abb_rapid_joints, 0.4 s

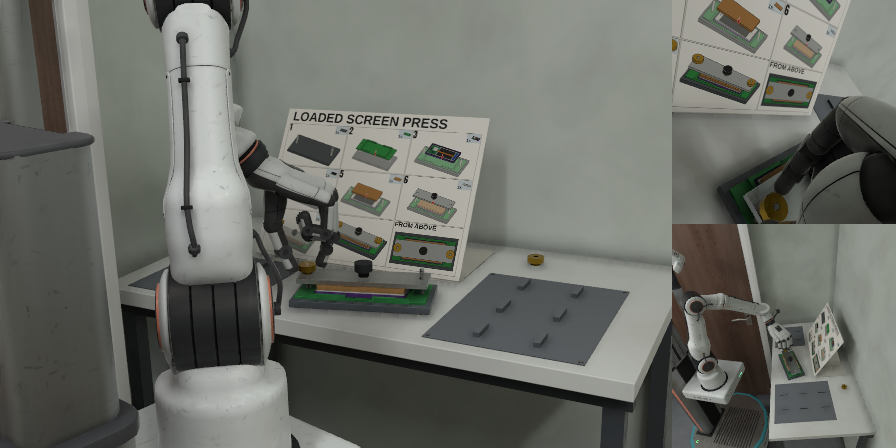R joints -50 4 120 -67 68 89, 473 272 67, 5 -3 -100, 86 -50 6, 16, tips 21 40 177, 22 90 178, 10 63 98, -14 59 89, -30 58 79. Torso joints 433. Base. Camera -497 -710 519, 70 66 -27, 68 -73 -3
MoveAbsJ [-50.1,4.4,120.3,-67.4,68.5,89.3], vmax, fine, tool0;
g_MoveTo 15.9;
Set_thumb [20.7,39.6,177.1];
Set_index [21.9,90.1,178.5];
Set_middle [9.7,63.4,98.5];
Set_ring [-13.9,59.3,88.5];
Set_little [-30.4,57.8,79.4];
Set_torso [432.9];
Set_base [0.0,0.0,0.0];

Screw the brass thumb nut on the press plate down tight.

g_MoveTo 6.1;
Set_thumb [0.0,47.5,176.7];
Set_index [42.0,82.5,178.1];
Set_middle [9.6,63.3,98.4];
Set_ring [-13.9,59.3,88.7];
Set_little [-30.0,57.9,79.4];
